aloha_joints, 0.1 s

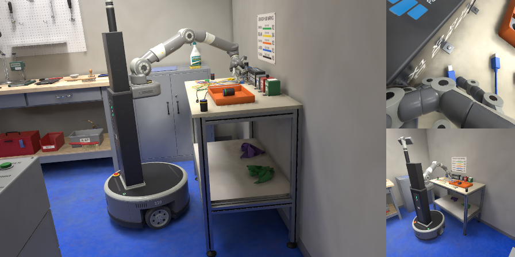R joints -6 58 -1 55 -65 97 152, 753 -94 878, -11 -60 -79, -95 -17 26, 11, tips 0 -14 166, 30 -52 60, 0 20 179, -30 -53 59. Torso joints 660. Base. Camera -406 -2128 1274, 33 89 -30, 93 -37 -8
[-0.110, 1.018, -0.020, 0.961, -1.137, 1.687, 2.656, 0.07, 0.000, -0.014, 0.166, 0.030, -0.052, 0.060, 0.000, 0.020, 0.179, -0.030, -0.053, 0.059, 0.660, 0.000, 0.000, 0.000]

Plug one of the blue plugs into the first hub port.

[-0.110, 1.018, -0.021, 0.960, -1.137, 1.687, 2.656, 0.00, 0.000, 0.004, 0.162, 0.030, -0.051, 0.058, 0.000, 0.015, 0.178, -0.030, -0.052, 0.057, 0.660, 0.000, 0.000, 0.001]
